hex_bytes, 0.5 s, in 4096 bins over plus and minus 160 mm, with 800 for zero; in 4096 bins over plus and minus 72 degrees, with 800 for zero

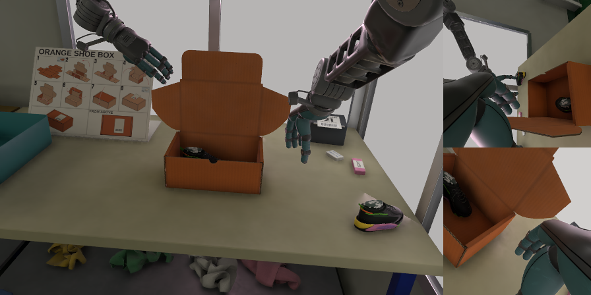R 197 366 762, 2 100 -5, -17 5 98, 73, tips 15 3 124, 21 91 125, 4 91 125, -12 92 121. L -168 239 931, 54 76 36, -60 5 80, 65, tips 15 -7 124, 21 -87 125, 4 -87 125, -13 -87 121. Base. Camera 495, 2 43 90, 100 -4 0

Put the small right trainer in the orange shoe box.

21D3C390D9377DD7173CB80080080080080080080080080080080080080080080080080080051D800800800800800800800800800800800800800800800
